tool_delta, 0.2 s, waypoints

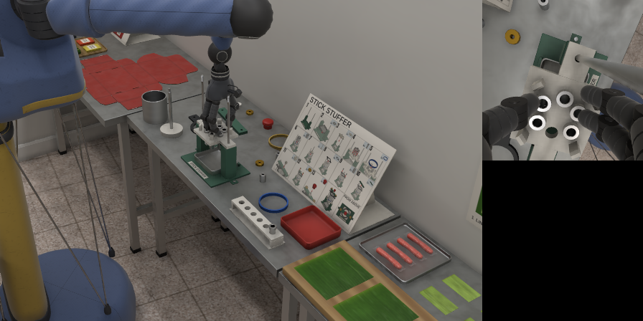R -56 1150 1935, 1 100 -4, -67 -3 -74, 45, tips 0 -38 178, 15 29 178, -15 29 178. Base. Camera 1330, 1 56 83, 100 -1 0

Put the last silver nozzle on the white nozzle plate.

R498507471500500500497t500505499i500501500m500501500 B500500500
